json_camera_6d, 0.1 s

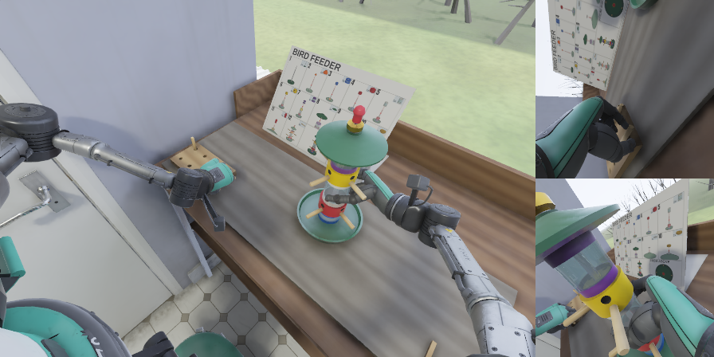R 153 22 601, -89 11 45, 24 -72 65, 43, tips 15 16 124, 23 72 124, 6 76 124, -10 43 56, -22 41 51. L -151 23 727, -38 23 90, -74 51 -44, 9, tips 16 -30 124, 16 -64 125, 6 -44 75, -10 -40 66, -21 -39 60. Base. Camera 1538, -1 -67 -74
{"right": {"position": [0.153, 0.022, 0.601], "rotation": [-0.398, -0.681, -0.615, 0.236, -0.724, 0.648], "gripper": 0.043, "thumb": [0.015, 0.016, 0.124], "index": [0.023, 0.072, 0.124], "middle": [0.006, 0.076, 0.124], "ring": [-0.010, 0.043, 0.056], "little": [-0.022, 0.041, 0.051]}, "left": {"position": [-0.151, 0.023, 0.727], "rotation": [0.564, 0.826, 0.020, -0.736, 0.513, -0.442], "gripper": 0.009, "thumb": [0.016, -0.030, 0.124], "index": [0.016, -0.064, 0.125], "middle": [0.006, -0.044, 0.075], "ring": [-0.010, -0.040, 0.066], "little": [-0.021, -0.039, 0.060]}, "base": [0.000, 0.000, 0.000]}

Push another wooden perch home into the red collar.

{"right": {"position": [0.154, 0.022, 0.601], "rotation": [-0.398, -0.683, -0.613, 0.238, -0.722, 0.650], "gripper": 0.028, "thumb": [0.017, 0.063, 0.107], "index": [0.021, 0.049, 0.117], "middle": [0.005, 0.052, 0.114], "ring": [-0.010, 0.042, 0.057], "little": [-0.022, 0.041, 0.051]}, "left": {"position": [-0.151, 0.022, 0.727], "rotation": [0.563, 0.826, 0.020, -0.736, 0.513, -0.442], "gripper": 0.006, "thumb": [0.017, -0.032, 0.125], "index": [0.016, -0.062, 0.125], "middle": [0.006, -0.044, 0.075], "ring": [-0.010, -0.040, 0.066], "little": [-0.021, -0.039, 0.060]}, "base": [0.000, 0.000, 0.000]}
